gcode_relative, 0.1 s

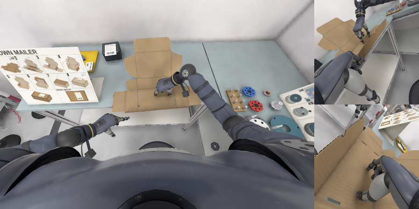R 458 -49 868, 8 3 -100, -2 100 3, 42, tips 15 8 124, 15 86 125, 6 43 75, -10 40 66, -21 39 60. L 264 182 882, 9 -30 -95, -72 64 -27, 71, tips 15 13 123, 15 -104 124, 6 -44 74, -10 -40 66, -22 -39 59. Base. Head -2 64. Camera 107 -2 1448, 44 -2 -90, -4 -100 0

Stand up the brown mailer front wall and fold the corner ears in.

T1 G91 G1 X0.0 Y0.0 Z0.0 A0.0 B0.0 C0.0 S26.8
T1 M100 (thumb) -0.6 1.6 0.1
T2 G91 G1 X0.0 Y0.0 Z0.0 A0.0 B0.0 C0.0 S71.5
